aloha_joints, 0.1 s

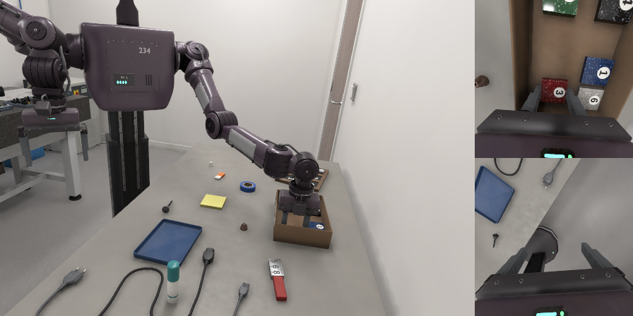R joints -35 131 36 131 -63 20 160, 376 -235 229, 0 0 -100, 0 -100 0, 110. L joints 45 4 8 43 49 -87 88, 623 351 23, 0 0 -100, 57 82 0, 49. Torso joints 764. Base. Camera 1181 -187 530, -81 47 -36, 47 88 8
[0.791, 0.071, 0.134, 0.746, 0.858, -1.515, 1.536, 0.45, -0.609, 2.288, 0.629, 2.281, -1.098, 0.349, 2.796, 1.00, 0.764, 0.000, 0.000, 0.000]

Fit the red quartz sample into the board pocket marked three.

[0.790, 0.082, 0.104, 0.771, 0.881, -1.554, 1.525, 0.36, -0.609, 2.287, 0.628, 2.282, -1.098, 0.348, 2.796, 1.00, 0.764, 0.000, 0.000, 0.000]
